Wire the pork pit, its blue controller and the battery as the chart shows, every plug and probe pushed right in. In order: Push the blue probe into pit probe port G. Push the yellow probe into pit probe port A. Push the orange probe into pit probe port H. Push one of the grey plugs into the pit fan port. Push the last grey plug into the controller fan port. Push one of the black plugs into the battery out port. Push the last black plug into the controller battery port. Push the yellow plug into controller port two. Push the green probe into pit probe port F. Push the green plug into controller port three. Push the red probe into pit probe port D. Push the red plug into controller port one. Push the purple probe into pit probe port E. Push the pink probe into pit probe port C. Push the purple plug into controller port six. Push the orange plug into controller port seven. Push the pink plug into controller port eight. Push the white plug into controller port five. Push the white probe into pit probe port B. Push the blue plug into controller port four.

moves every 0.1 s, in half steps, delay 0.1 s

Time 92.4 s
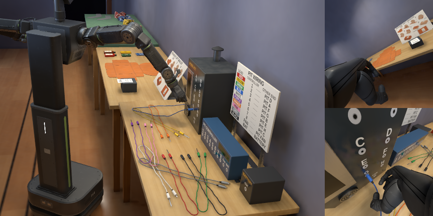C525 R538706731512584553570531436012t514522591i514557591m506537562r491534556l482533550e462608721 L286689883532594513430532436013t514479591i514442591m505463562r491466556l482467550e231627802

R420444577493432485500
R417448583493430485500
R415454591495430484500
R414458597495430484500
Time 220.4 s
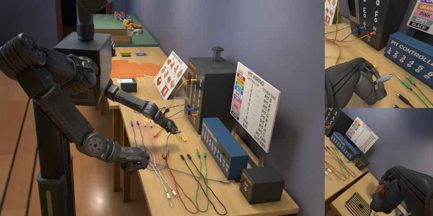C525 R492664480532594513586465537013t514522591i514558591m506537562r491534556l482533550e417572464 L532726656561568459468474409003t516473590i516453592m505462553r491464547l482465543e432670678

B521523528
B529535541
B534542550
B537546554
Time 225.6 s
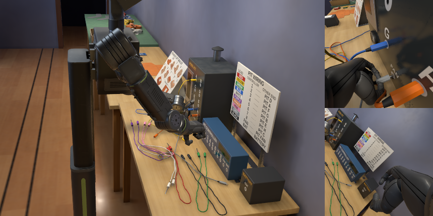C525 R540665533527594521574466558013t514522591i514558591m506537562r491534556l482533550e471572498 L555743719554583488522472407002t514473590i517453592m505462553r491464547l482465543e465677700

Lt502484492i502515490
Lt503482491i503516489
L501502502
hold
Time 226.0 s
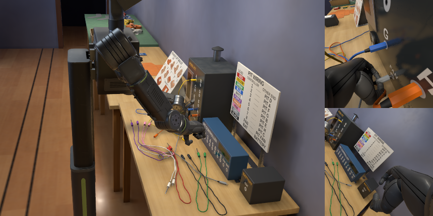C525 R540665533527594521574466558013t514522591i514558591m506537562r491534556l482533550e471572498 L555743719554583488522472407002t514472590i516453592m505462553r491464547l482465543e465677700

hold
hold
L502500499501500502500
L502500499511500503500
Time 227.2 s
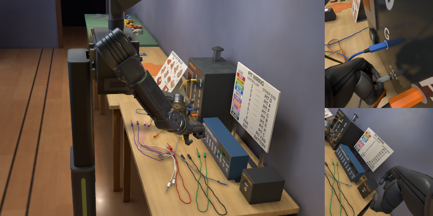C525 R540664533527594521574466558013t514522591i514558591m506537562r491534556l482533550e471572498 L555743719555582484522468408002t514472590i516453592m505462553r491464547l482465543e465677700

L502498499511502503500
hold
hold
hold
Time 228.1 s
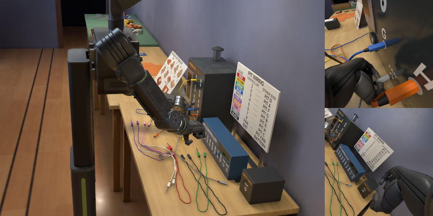C525 R540665533527594521574466558013t514522591i514558591m506537562r491534556l482533550e471572498 L555743719552586496523482404002t514472590i515453592m505462553r491464547l482465543e467677697

L509498499548500510500
L509498499543500509500
L508500502518500503500
L508502502489500497500
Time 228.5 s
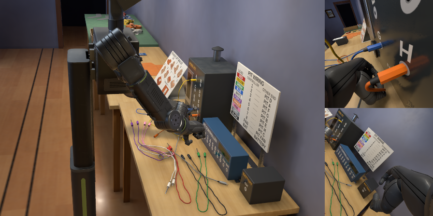C525 R540665533527594521574466558013t514522591i514558591m506537562r491534556l482533550e471572498 L555743720547587518523507403002t514472590i515453592m505462553r491464547l482465543e472678692

L507504503467500492500
L508502502456500489500
L509502504453500489500
L508500502458500488500
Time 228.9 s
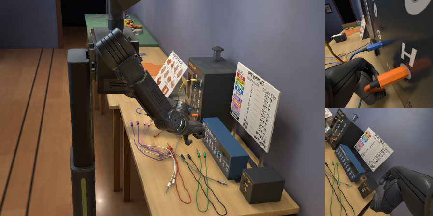C525 R540665533527594521574466558013t514522591i514558591m506537562r491534556l482533550e471572498 L556743720550587504524490403002t514472590i515453592m505462553r491464547l482465543e468678695

L508498502482502494500
L508496502508502502500
L510496501519502505500
hold
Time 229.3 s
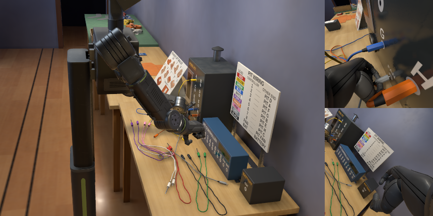C525 R540664533527594521574466558013t514522591i514558591m506537562r491534556l482533550e471572498 L556743720552585496523482404002t513472590i515453592m505462553r491464547l482465543e468678696

L509498499
hold
hold
L509500499503500501500
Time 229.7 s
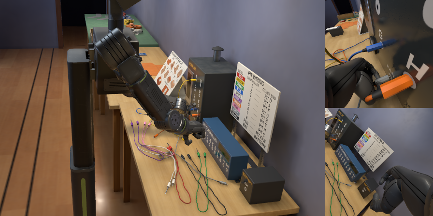C525 R540664533527594521574466558013t514522591i514558591m506537562r491534556l482533550e471572498 L556743720551586500523486404002t513472590i515453592m505462553r491464547l482465543e468678695

L509498499514500503500
L511498498529500506500
L511498498540500508500
L511496498541500510500
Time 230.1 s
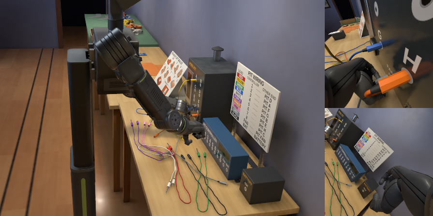C525 R540664533527594521574466558013t514522591i514558591m506537562r491534556l482533550e471572498 L556743720549587511524499403002t513472590i515453592m505462553r491464547l482465543e470678693

L509498499519500505500
L510500501489502497500
L509504504467502492500
L509504504456502489500
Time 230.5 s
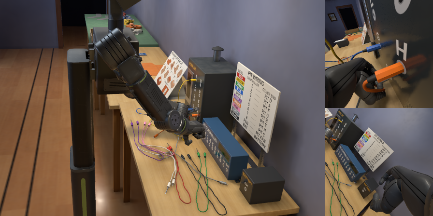C525 R540664533527594521574466558013t514522591i514558591m506537562r491534556l482533550e471572498 L556743720548587512523500403002t513472590i515453592m505462553r491464547l482465543e470678692

L509504504453500489500
L508502502457500491500
L510500501482500497500
L510500501511502503500
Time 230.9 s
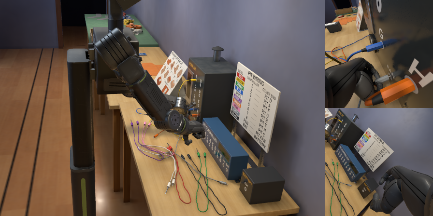C525 R540664533527594521574466558013t514522591i514558591m506537562r491534556l482533550e471572498 L556744720553585493523478405002t513472590i516453591m505462553r491464547l482465543e467678695

L509498499533502508500
L511496498540502508500
L511496498532500506500
hold
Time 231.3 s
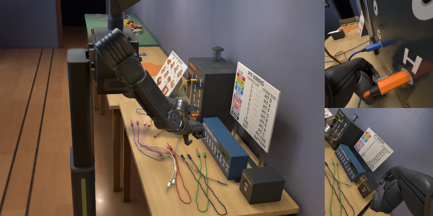C525 R540664533527594521574466558013t514522591i514558591m506537562r491534556l482533550e471572498 L556743720549587508523496403002t513472590i515453592m505462553r491464547l482465543e470678692

hold
hold
hold
L510500501503500501500
L512498500516500504500
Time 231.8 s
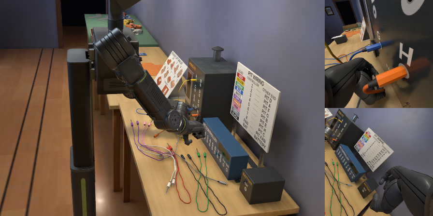C525 R540664533527594521574466558013t514522591i514558591m506537562r491534556l482533550e471572498 L556743720549587511524500403002t513472590i515453592m505462553r491464547l482465543e470678691

L512498497525502506500
L512496497511502503500
L512498497486502497500
L512500500465500493500
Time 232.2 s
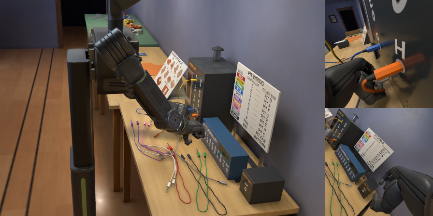C525 R540664533527594521574466558013t514522591i514558591m506537562r491534556l482533550e471572498 L556743720547586518523507403001t513472590i515453592m505462553r491464547l482465543e471678690

L511502503457500491500
L509502504453500489500
L509502504458502488500
L511502503481502495500
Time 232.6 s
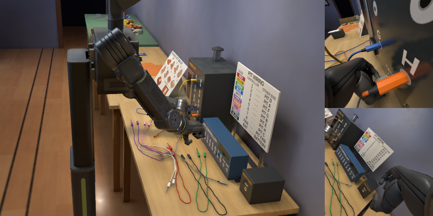C525 R540664533527594521574466558013t514522591i514558591m506537562r491534556l482533550e471572498 L556743720552586498523484404001t513471590i515453592m505462553r491464547l482465543e468678693

L511502503511502503500
L510500501533500508500
L512500500544500511500
L511498498547500511500
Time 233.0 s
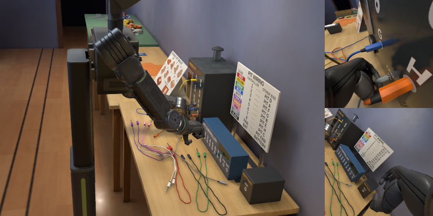C525 R540664533527594521574466558013t514522591i514558591m506537562r491534556l482533550e471572498 L556744720551586502523488403001t513471590i515453592m505462553r491464547l482465543e470679691

L512498500546500510500
L512496500533500508500
L512498500
L512500500508502502500
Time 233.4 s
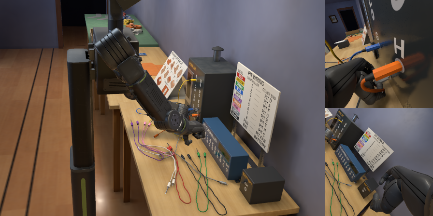C525 R540664533527594521574466558013t514522591i514558591m506537562r491534556l482533550e471572498 L556743721546586521524511404001t513471589i515453592m505462553r491464547l482465543e473678688

hold
hold
hold
L505502501500500500500t503485493i503515490m500500501r500500501
L507500500t502493497i501507495m500501504r500501503l501501502
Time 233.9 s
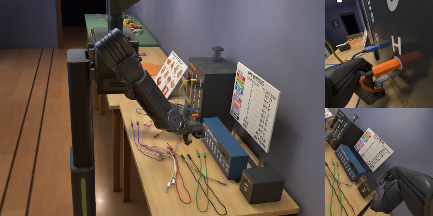C525 R540664533527594521574466558013t514522591i514558591m506537562r491534556l482533550e471572498 L556743721546586523523513404001t513471589i515453592m505462553r491464547l482465543e473678688

L509500499t502501500i500497499m500501507r500502507l501501505
L509500499501500502500t501504501i499493500m500501507r500501505l500501506
L509500499500500504500t501505502i499493500m500500504l500501504
L506500499499500510500t501504501m500500502r500500502l500501502
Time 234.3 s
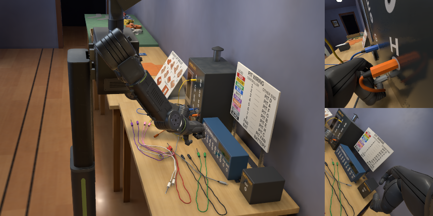C525 R540665533527594521574466558013t514522591i514558591m506537562r491534556l482533550e471572498 L557743720546586523523513404006t514474590i515447592m505464559r491466553l482467548e474678688

L505498497498500513500t501503501i500499500m500500503l500500501
L502498496497498514500r500500502
Lm500499503
L502500499r500500501
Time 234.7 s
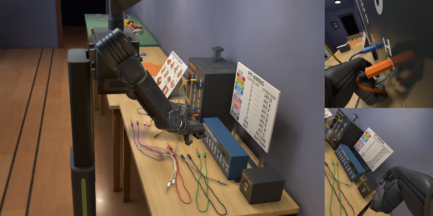C525 R540665533527594521574466558013t514522591i514558591m506537562r491534556l482533550e471572498 L557743720541589522522513403010t515477591i515445592m505464562r491466555l482467550e476678687

Lt501500500
L503500501t500497500i500503500
Lt500495500i501505500m500501500
Li501505500
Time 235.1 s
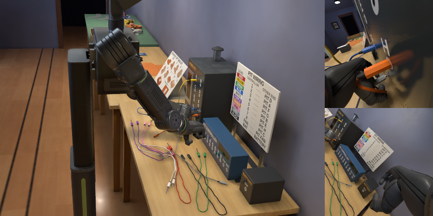C525 R540665533527594521574466558013t514522591i514558591m506537562r491534556l482533550e471572498 L557743720540589521522513403008t515476591i515446592m505463563r491466555l482467550e476678687

hold
Lt500498500i500500499
Lm500499500
Lt500500499i500504499
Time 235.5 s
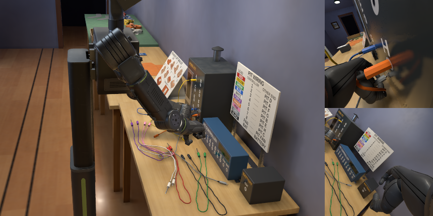C525 R540665533527594521574466558013t514522591i514558591m506537562r491534556l482533550e471572498 L557743720540589521522513403003t514472591i515448592m505464562r491466556l482467550e476678687

Lt501494496i502510496m500500498r500500498l501500499
Lt502487492i503516491m500500497l501500498
Lt502485491i503517490r500500497
Lt502485492m500500497l501500498
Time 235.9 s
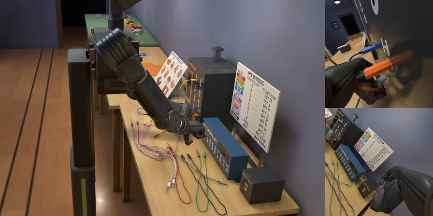C525 R540665533527594521574466558013t514522591i514558591m506537562r491534556l482533550e471572498 L557743720540589521522513403001t515471589i516451591m505463560r492466554l482467548e476678687

Lm500500497r500500498l500500498
Lr500500498l500500498
L502500499501500502500t502485492m500500497r500500498l500500498
hold
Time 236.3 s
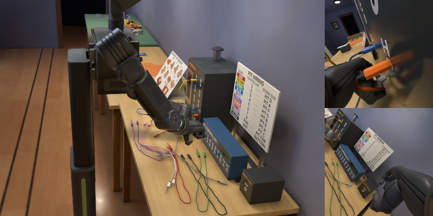C525 R540665533527594521574466558013t514522591i514558591m506537562r491534556l482533550e471572498 L557743720540589521522513403001t515471589i516451592m505463557r492466551l482467546e476678687

Li503517490m500500498r500500498l500499498
hold
Lm500499498r500499498
hold
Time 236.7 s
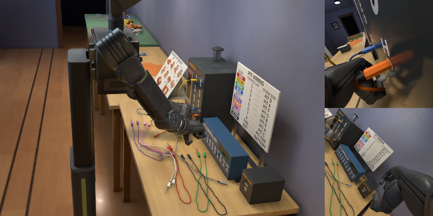C525 R540665533527594521574466558013t514522591i514558591m506537562r491534556l482533550e471572498 L557743720540589521522514403001t515471590i516452592m505463554r492466549l482466544e476678687

hold
hold
L504500500491500501500t502484491i503517489r500499499l500499499
L507498500477500497500
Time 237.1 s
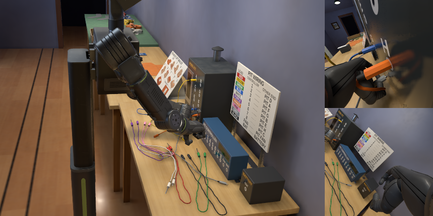C525 R540665533527594521574466558013t514522591i514558591m506537562r491534556l482533550e471572498 L557743720539589521522513403001t515471590i516452592m505462553r492465548l482466544e476678688

L507498500464500494500
L507496500455500492500
L507498500452500490500
L508498502452500490500
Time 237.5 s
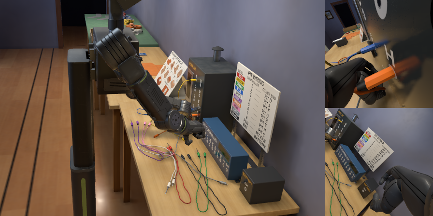C525 R540664533527594521574466558013t514522591i514558591m506537562r491534556l482533550e471572498 L558743720542591504523494403001t514471590i516451592m505462553r492465547l482465543e473678690

L508500502
L508500502497500499500
L508502502524500504500
L510502501540500508500
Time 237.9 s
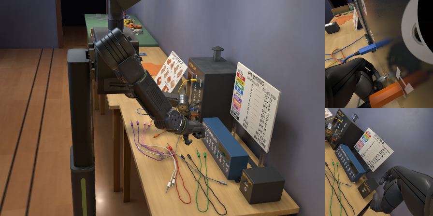C525 R540664533527594521574466558013t514522591i514558591m506537562r491534556l482533550e471572498 L558743720545589492522480405001t513470590i516452592m505462553r492465547l482465543e472678691

L510502501546502510500
L510502501548502510500
L512500500548502510500
L511500498548500510500
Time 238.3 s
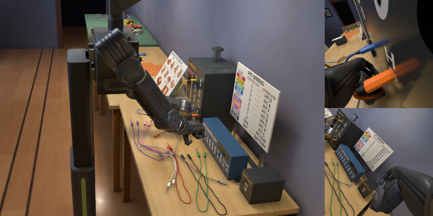C525 R540664532527594521574466558013t514522591i514558591m506537562r491534556l482533550e471572498 L558743720540590514523505403001t513470589i516452592m505462553r492465547l482465543e476678687

L512498497541500510500
hold
hold
L511500498
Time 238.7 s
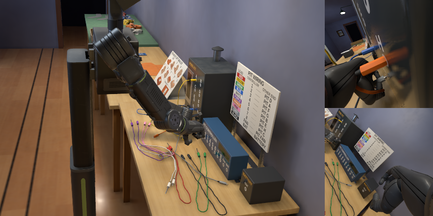C525 R540664533527594521574466558013t514522591i514558591m506537562r491534556l482533550e471572498 L558743721536588532522525406001t512470589i516452592m505462553r492465547l482465543e480677684

hold
hold
L506502499503500501500r500499500
L508500498t504490495i502512493m500500502r500500501l500500501
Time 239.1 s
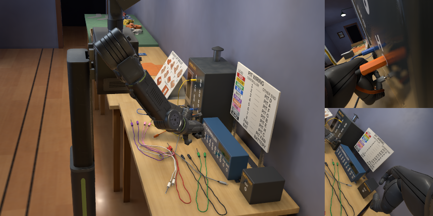C525 R540664533527594521574466558013t514522591i514558591m506537562r491534556l482533550e471572498 L558743721536588532521525406001t512470589i516452592m505462553r492464547l482465543e480677685

Lt503499499i500501497m500501506r500501503l501502504
L507500496505498501500t502506502i499494500r500501505l500501504
Lt502506502i499493500m500500505r500501504l500501505
L501500495t502506502i499493501m500499503
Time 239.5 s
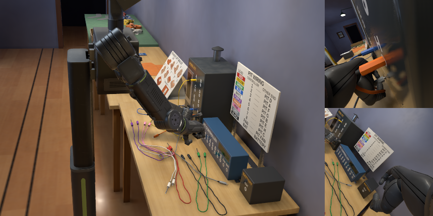C525 R540664533527594521574466558013t514522591i514558591m506537562r491534556l482533550e471572498 L558742721536587532521526406008t514475591i515447591m505463559r492465552l482466547e480677685

Lt501504500i499497500m500500503r500500502l501501502
Lt501502500l500500501
L500500496i500501500r500500502l500500501
Lm500500501
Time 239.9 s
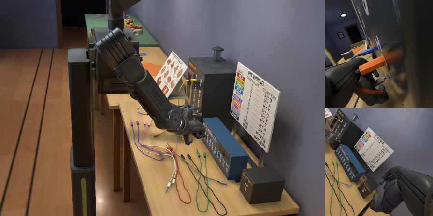C525 R540664533527594521574466558013t514522591i514558591m506537562r491534556l482533550e471572498 L558742721536587532521526406013t515479591i514444592m505463562r492466554l482467550e480677685

Lt500499500
hold
hold
Lt500498500
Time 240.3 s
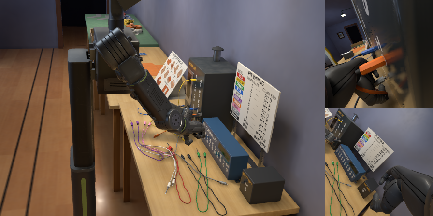C525 R540664533527594521574466558013t514522591i514558591m506537562r491534556l482533550e471572498 L558742721536587532521526406012t515478591i514444592m506463562r492466555l482467550e480677685

hold
Lt500499500i500499500
L500496496
L498488492t499500500
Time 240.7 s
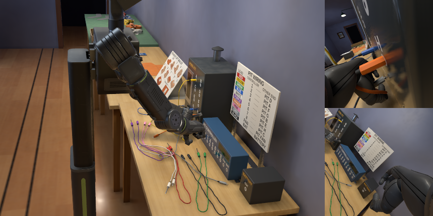C525 R540664533527594521574466558013t514522591i514558591m506537562r491534556l482533550e471572498 L558742721536588532521526406011t515477591i514444592m505463562r492466555l482467550e480677685

L492478491t499502500i500499500
L486468485
L474460481
L461454474t501501500
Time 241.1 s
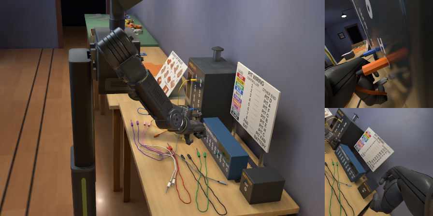C525 R541664534527594520574466558013t514522591i514558591m506537562r491534556l482533550e471572499 L556741721535588533521527406013t513479590i514443592m505463562r492466555l482467550e476679685

L449450470502500499500
L443460472t502501500e434518496
L447474478e439516484
L458484488e449514477
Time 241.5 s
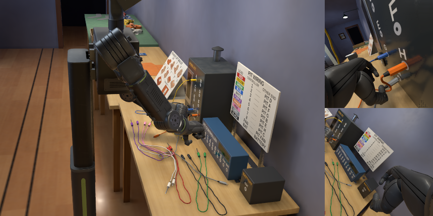C525 R540665532527594521574466558013t514522591i514558591m506537562r491534556l482533550e470572498 L548733715536587533521527406014t515479590i514443592m505463562r492466555l482467550e465681685

L470490497t500499500e465510481
L481494500
hold
hold
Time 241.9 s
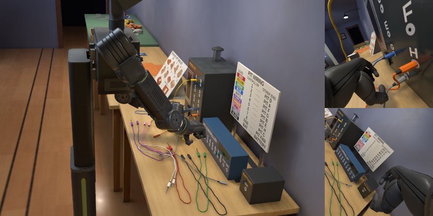C525 R541665533527594521574466558013t514522591i514558591m506537562r491534556l482533550e471572498 L544732715535587533521527406013t515479590i514443592m505463562r492466555l482467550e460683683

hold
hold
L496498505493502497500
L492492507487506494500
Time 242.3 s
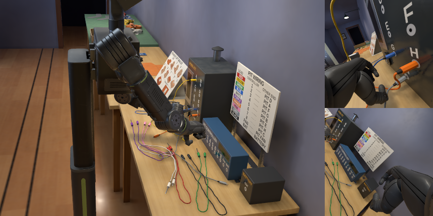C525 R540665533527594521574466558013t514522591i514558591m506537562r491534556l482533550e471572498 L544732715536587533521527406013t515479590i514443592m505463562r492466555l482467550e460683683

L492488510472514489500
L492482510462520483500e445500513
L494480513453522480500e442498516
L499480514449522477500
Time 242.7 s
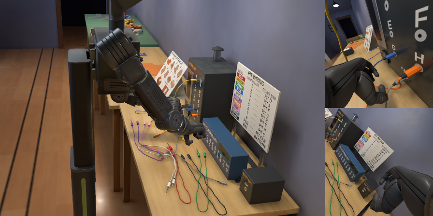C525 R540665533527594521574466558013t514522591i514558591m506537562r491534556l482533550e471572498 L544730715544589513514507401013t515478590i514443592m505463562r492466555l482467550e452683685

L507492515449516475500
L517508516452506475500
L525538515456490482500
L532560514462476491500
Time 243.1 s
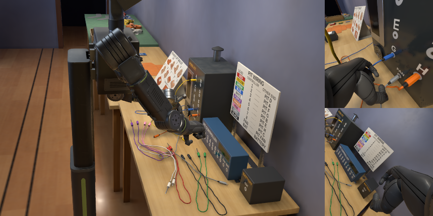C525 R540665533527594521574466558013t514522591i514558591m506537562r491534556l482533550e471572498 L546731717556582486508478403013t515478590i514443592m505463562r492466555l482467550e449682689

L526564508469474500500e556500496
L518554503479476504500e547498500
L508532502488486503500
L501516502
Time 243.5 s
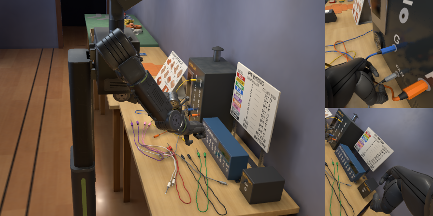C525 R541665533527594521574466558013t514522591i514558591m506537562r491534556l482533550e471572498 L550740717558580482521465409013t515478590i514443592m505463562r492466555l482467550e457682688

hold
hold
hold
hold
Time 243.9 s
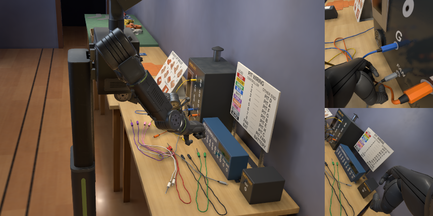C525 R540665533527594521574466558013t514522591i514558591m506537562r491534556l482533550e471572498 L550741717558579482522464409013t515478590i514443592m505463562r492466555l482467550e457682688

L505500501
L511502503501500502500
L521506504
L526508505
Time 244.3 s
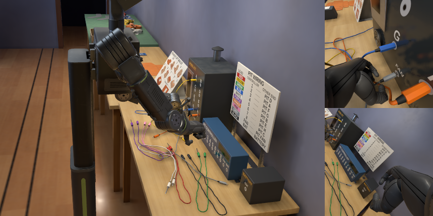C525 R540665533527594521574466558013t514522591i514558591m506537562r491534556l482533550e471572498 L552741718558580483522464409013t515478590i514443592m505463562r492466555l482467550e459682688

L525508503
L521506504503500501500
L513504502
Lt499500500
